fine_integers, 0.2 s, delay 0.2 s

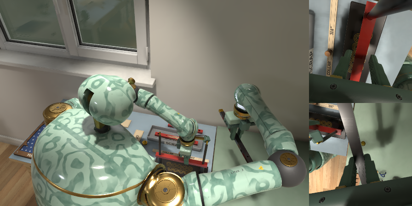R 510 -265 315, -1 -1 -100, 74 -68 0, 17. L 438 -99 114, 5 -6 -100, -92 -38 -3, 36. Base. Camera -201 -424 1032, 60 49 -64, 62 -78 -1
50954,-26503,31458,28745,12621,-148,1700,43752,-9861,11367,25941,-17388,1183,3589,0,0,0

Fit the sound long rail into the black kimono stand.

50952,-26496,31469,28745,12620,-148,0,42609,-7101,12313,26703,-17944,-1424,3589,12,7,-1
